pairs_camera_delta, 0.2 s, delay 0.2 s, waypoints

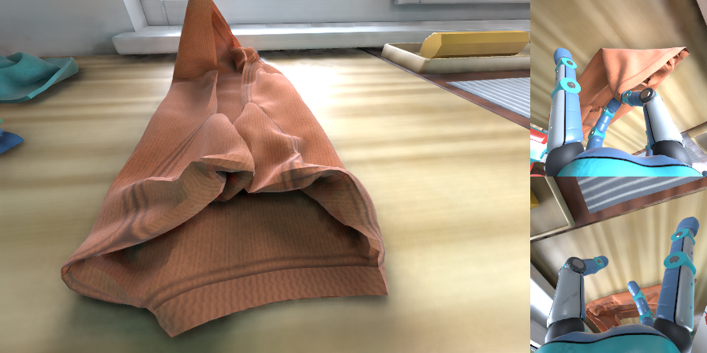R 210 -208 171, 0 71 70, -79 42 -43, 43, tips 0 -28 123, 90 0 114, 0 28 123, -96 0 108. L -74 -218 212, -1 71 70, -13 -70 70, 0, tips 0 8 120, 80 0 120, 0 -4 118, -75 0 122. Base. Head -8 45. Camera 109, 0 -71 -71

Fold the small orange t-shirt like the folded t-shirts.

R: position x=+0 y=+0 z=+0 rotation rx=+0.0 ry=+0.0 rz=-0.1 grip=-1 thumb thumb_x=+0 thumb_y=+0 thumb_z=+0 index index_x=+3 index_y=+0 index_z=-3 middle middle_x=+0 middle_y=+0 middle_z=+0 ring ring_x=+0 ring_y=+0 ring_z=+1 | L: position x=+0 y=+0 z=+0 rotation rx=+0.0 ry=+0.0 rz=+0.0 thumb thumb_x=+0 thumb_y=-23 thumb_z=-19 index index_x=+5 index_y=+0 index_z=-2 middle middle_x=+0 middle_y=+30 middle_z=-29 ring ring_x=+0 ring_y=+0 ring_z=+0 | base forward=-1 left=+0 turn_left=+0.0 | head pan=-0.1 tilt=-0.1
